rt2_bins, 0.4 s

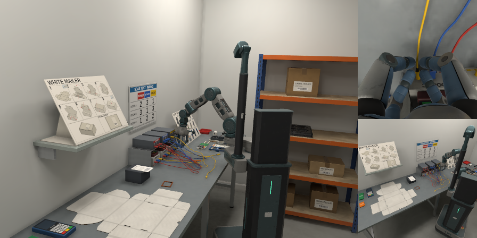R 430 470 63, 7 10 -99, -22 97 9, 18, tips 0 -18 158, 19 0 157, 0 19 158, -19 0 158. Base. Camera -1812 789 731, 97 -13 -20, -13 -99 3

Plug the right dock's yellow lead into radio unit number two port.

0 116 122 179 132 126 165 226 128 128 128 128 128 128 128 128 128 128 128 128 128 128 128
